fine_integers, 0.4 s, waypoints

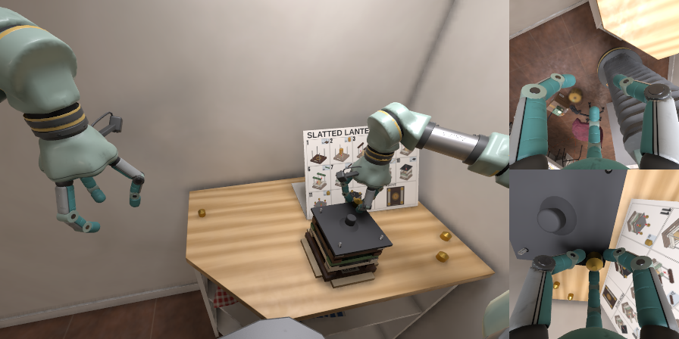R 410 -464 151, 0 0 -100, 84 -54 0, 32, tips 0 -24 146, 21 12 147, -21 12 147. L 451 108 316, 0 0 -100, 0 -100 0, 63, tips 0 40 147, 35 -20 147, -35 -20 147. Base. Camera 106 -33 606, 74 -29 -61, -36 -93 0
40997,-46402,15147,-27576,-14990,-36,3159,0,-2353,14645,2057,1220,14697,-2075,1193,14701,45104,10822,31585,-31406,-24,29,6345,0,3989,14681,3451,-1951,14691,-3450,-1952,14691,0,0,0

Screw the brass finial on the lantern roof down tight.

41072,-46373,15198,-26840,-16277,-50,2993,0,-2110,14648,1799,1071,14649,-1839,1045,14656,45108,10818,31582,-31406,-22,26,6365,0,4070,14692,3485,-1962,14697,-3485,-1962,14697,-1,1,-2
